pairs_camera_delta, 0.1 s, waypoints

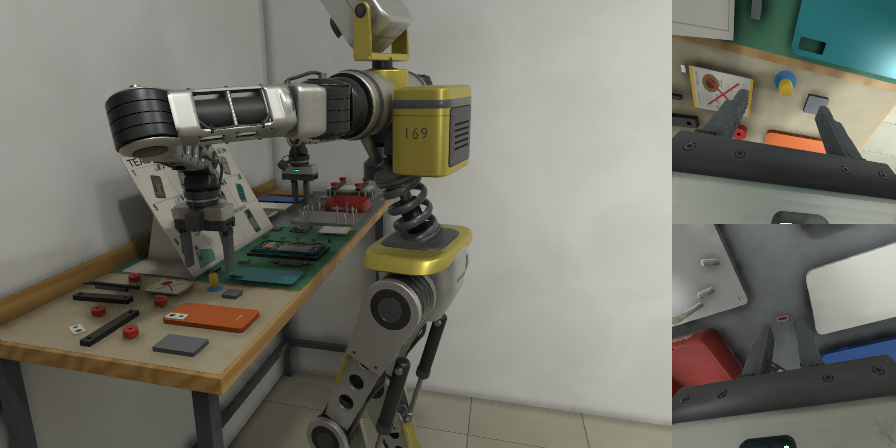R -115 -77 1715, 3 96 27, -93 -7 35, 26. L -259 77 1054, 3 96 26, 95 5 -30, 80. Base. Camera 410, -3 -96 -27

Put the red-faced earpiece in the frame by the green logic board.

R: position x=+1 y=+18 z=+4 rotation rx=+0.0 ry=-0.1 rz=+0.0 | L: position x=+0 y=+0 z=+0 rotation rx=+0.0 ry=-0.3 rz=+0.1 grip=+1 | base forward=+0 left=+0 turn_left=+0.0
